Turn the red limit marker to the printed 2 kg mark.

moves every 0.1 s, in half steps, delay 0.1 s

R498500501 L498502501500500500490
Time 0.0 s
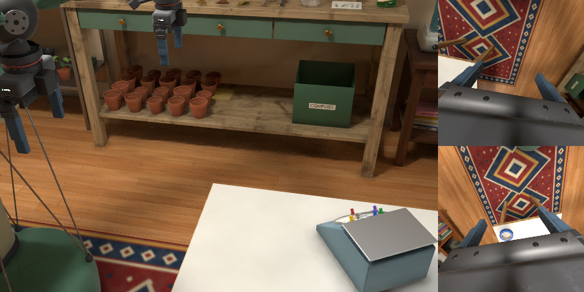C534 R415613433500600500523500597110e310522372 L464626547500600500523500597110e453601669

L512504492498496501500
L533512477494490501480
L557520461490482503500
L573526449487476504489
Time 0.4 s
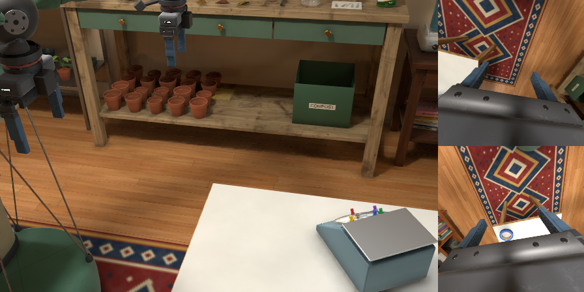C534 R415613432500600500523500597110e310522372 L472629542499600496516504599090e455603665

L581528443484474503500
L585530441483472502490e519524453
R497500504 L584530439484472503500e519524453
L586530438484474503490e519528448
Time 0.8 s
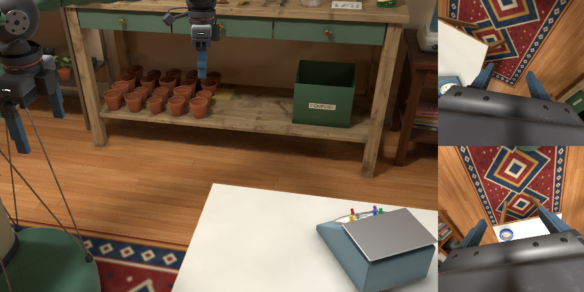C534 R415613432500600500523500597110e310522372 L490635529497599485495515599069e459608656

L587532440483474502500e519530447
L586530438483472502490e518526445
L582532440484472503500
L586532438481472502490
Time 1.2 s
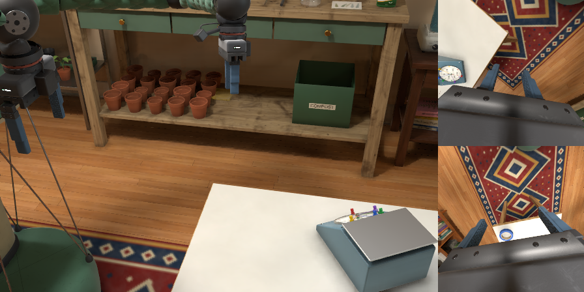C534 R415613433500600500523500597110e310522372 L509641516498596473475526593049e463614645

L584534439483474502500
L583536438484474503489
L584536435484472503500e513524427
L583536438483470502490e512522428
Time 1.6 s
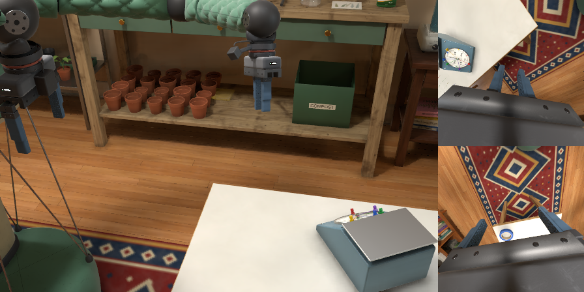C534 R415613432500600500523500597110e310522372 L527649502501592462457535583028e465620632

L581536438483472502500e508528425
L579538439483472502500e507530419
L580542435483472502500e506524415
L576544437483472502500
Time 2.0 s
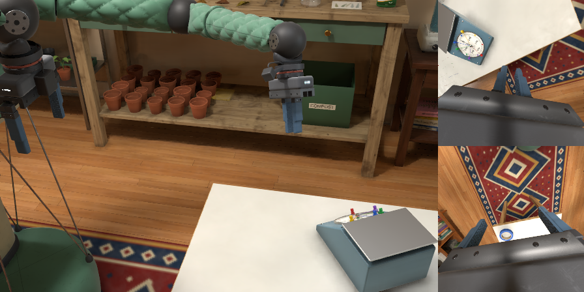C534 R415613432500600500523500597110e310522372 L545657488508588452440542568018e467625616

L573546436484472503500
L571548437484472503500
L567552432483472502500
L563560434483472502500
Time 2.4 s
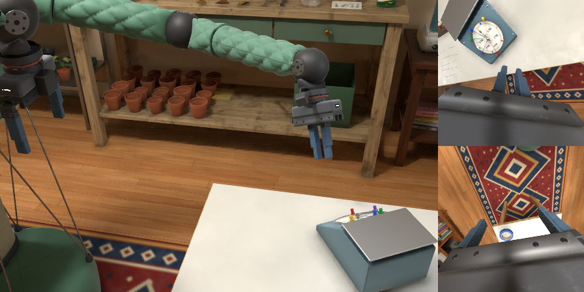C534 R415613432500600500523500597110e310522372 L560668474515582445426547549018e466630597

L547556442486476502500
L530546457489480501500e488510421
L515530475493486499500
L505512491
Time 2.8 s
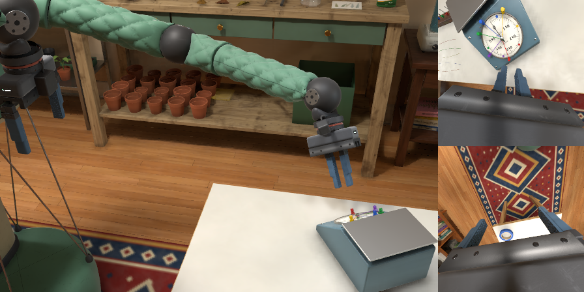C534 R415613432500600500523500597110e310522372 L568678464521578441420548535018e464633584

hold
hold
hold
hold
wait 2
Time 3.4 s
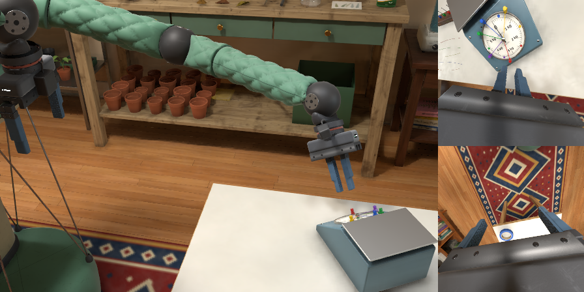C534 R415613432500600500523500597110e310522372 L568678463522577441420549534018e464634584

R497500504
hold
L496498506
hold
hold
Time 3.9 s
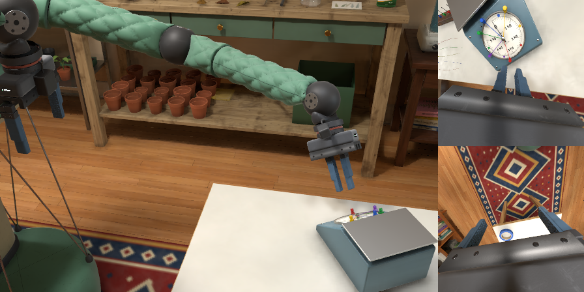C534 R415613433500600500523500597110e310522372 L568678464522577441420549534018e464634585

hold
L504514485
L509530469
L509536464
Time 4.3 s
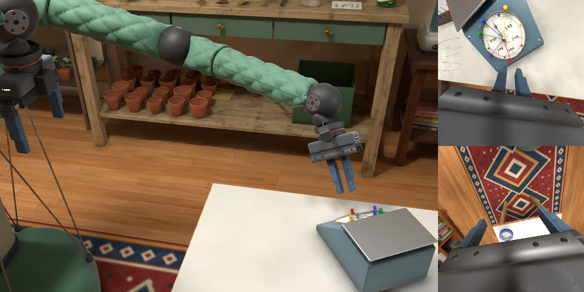C534 R415613433500600500523500597110e310522372 L569681460522577441420549534018e463634578

L507532474
L504522485
L500514491
hold
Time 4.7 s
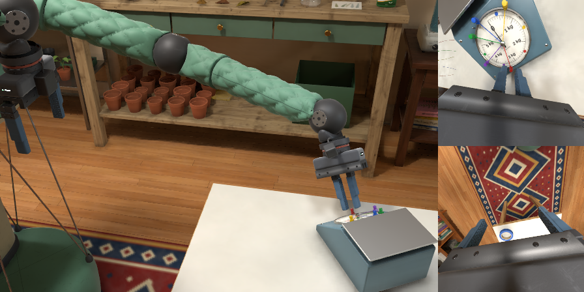C534 R415613433500600500523500597110e310522372 L571686456522577441420549534018e461634569

hold
hold
L497500504500500500491
hold
L496498502
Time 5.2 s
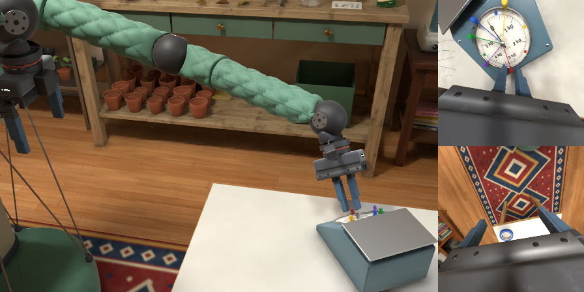C534 R415613432500600500523500597110e310522372 L571687456522578441420549534018e461634568

hold
hold
hold
L492500502495492504500
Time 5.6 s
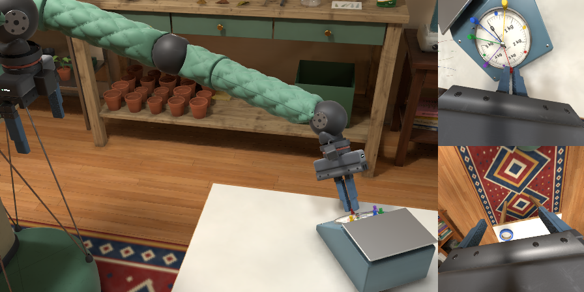C534 R415613432500600500523500597110e310522372 L571687456522578441420549534008e461634568

L487500500494484512500
L482500500493478519500
L482500500493474521500
L482500500493472521500
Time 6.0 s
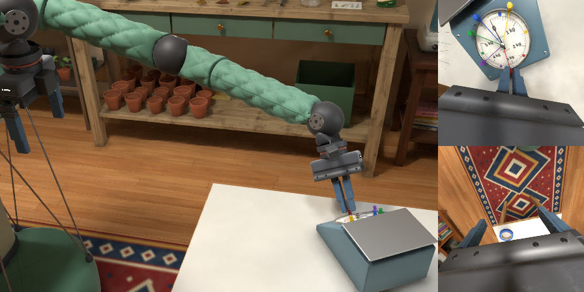C534 R415613433500600500523500597110e310522372 L569687455522577441410540519008e461636571

L481500498493472521500
L481498498493472521500e498498492
L480498496493472521500e500496491
L482496495493472521500
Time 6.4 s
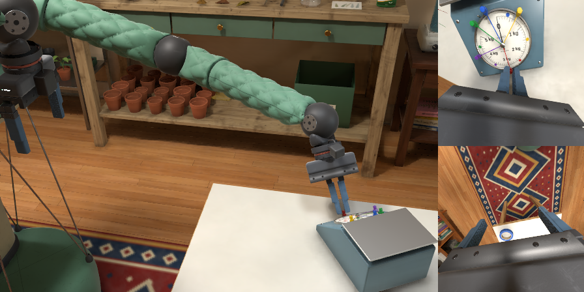C534 R415613433500600500523500597110e310522372 L565687454522578441403525497008e461637574

L481496493492474524500
L482496495492474524500
L484496494493472521500
L486496494493472521500
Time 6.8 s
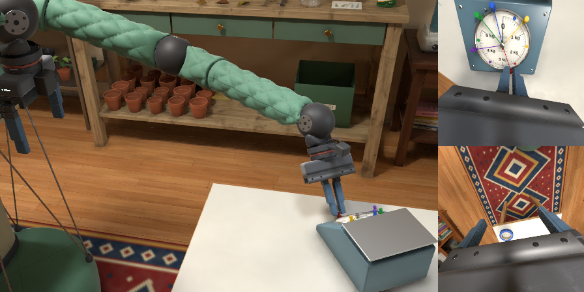C534 R415613432500600500523500597110e310522372 L562686452521578441403508476008e461638575

L485494492493472523500
L485494492493474523500
L486494489493472521500
L489494490493472521500
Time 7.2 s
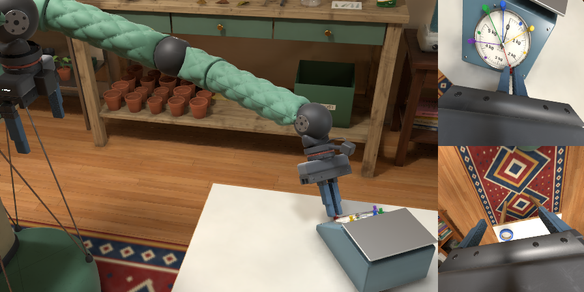C534 R415613432500600500523500597110e310522372 L560685450520578441411490456008e461638574

L487490486494476521500
L486484480494484514500e480522454
L489486486495488509500e462556436
L495502504498488510500e453570430
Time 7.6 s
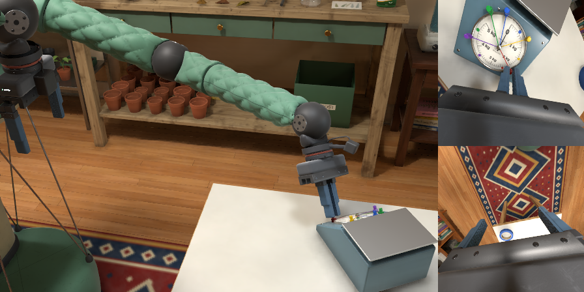C534 R415613432500600500523500597110e310522372 L558682446519578441419478445008e457644568

L499506507500488509500e456550432
L499504503499490507500e467524441
L497498499498490505500e469514441
L496498497498490505500e468512438
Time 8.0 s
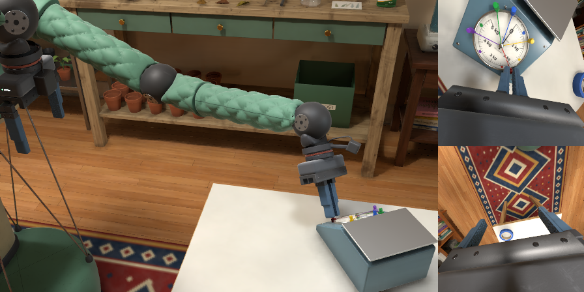C534 R415613433500600500523500597110e310522372 L558682447519579441426472439008e449654558

L495500498499490507500e471506441
L496502500
hold
hold
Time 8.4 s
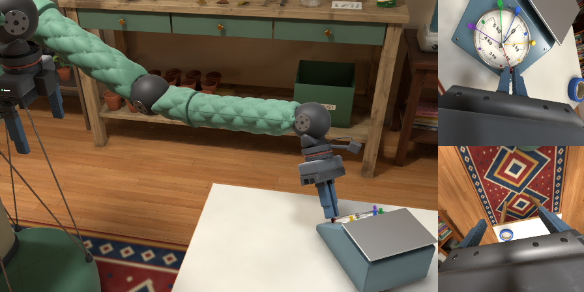C534 R415613432500600500523500597110e310522372 L557683446519579442430469436008e445657551

hold
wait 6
L496500502
hold
hold
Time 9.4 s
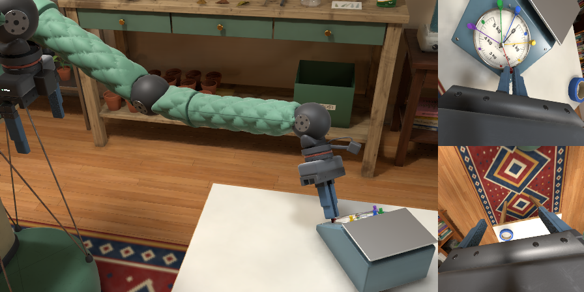C534 R415613432500600500523500597110e310522372 L557683446519579442429470436008e445657551

L498498501
hold
hold
L498500505499504498500
L498500505501504497500
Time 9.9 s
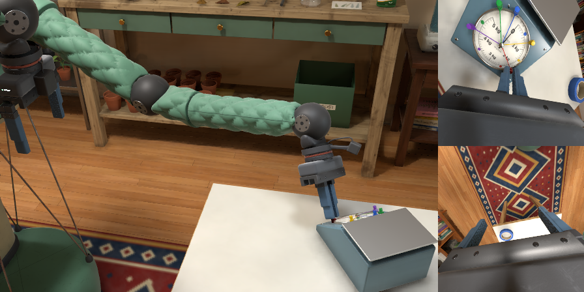C534 R415613432500600500523500597110e310522372 L557683446519579442429470436008e445657551

hold
hold
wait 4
L499500503499500498510
hold
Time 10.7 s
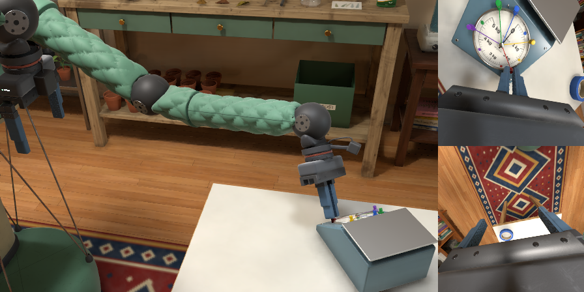C534 R415613432500600500523500597110e310522372 L557683446519579442428471437008e445657551

hold
hold
L495496504
L493486512
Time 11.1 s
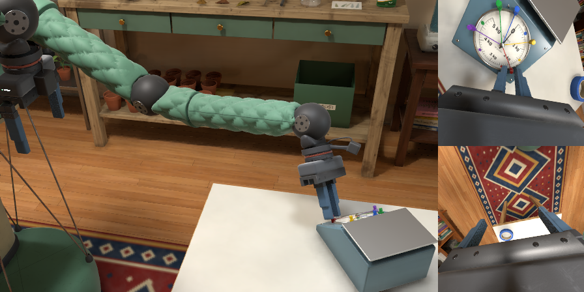C534 R415613432500600500523500597110e310522372 L558683446519579442428471437018e445658552

L491472522500500500506
L488452535e499506507
L485438547498500501521e493514503
L481428558e490516498
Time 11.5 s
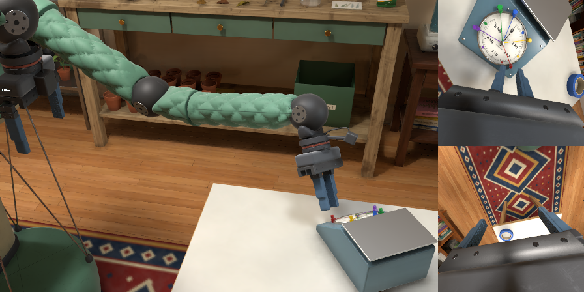C534 R415613433500600500523500597110e310522372 L556675452519579442428471437034e443662555

L481426558e491512495
L484436550e497502495
L488456535e504494494
L493476519
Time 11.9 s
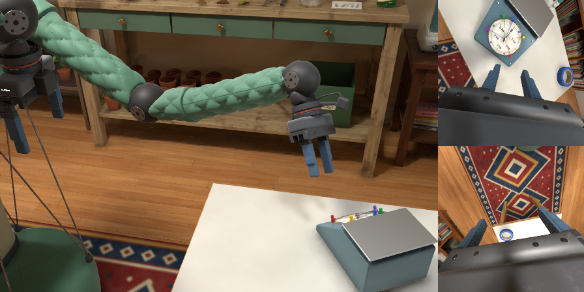C534 R415613432500600500523500597110e310522372 L552661462519579441428471437045e441666555

hold
hold
hold
L497500504
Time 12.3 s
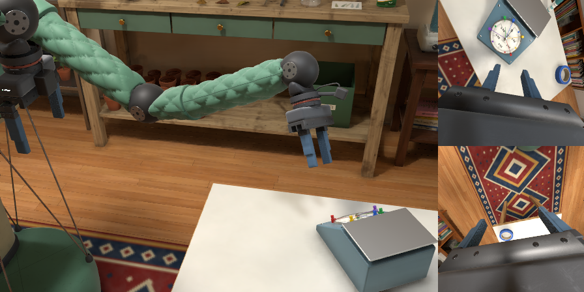C534 R415613433500600500523500597110e310522372 L552659464519579441428471437045e441666555

hold
hold
hold
hold
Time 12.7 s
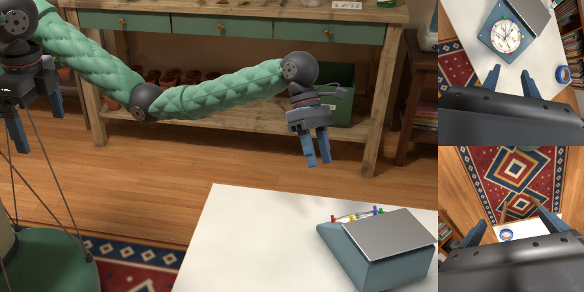C534 R415613433500600500523500597110e310522372 L552659464519579441428471437045e441666555

hold
hold
hold
hold
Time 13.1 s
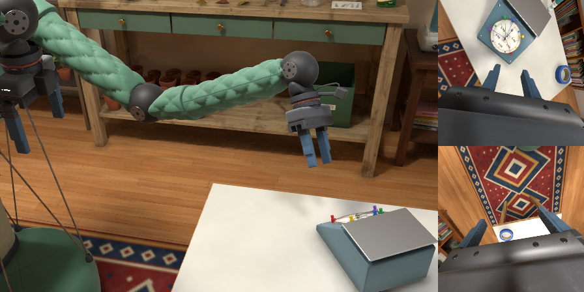C534 R415613433500600500523500597110e310522372 L552659464519579441428471437045e441666555

done
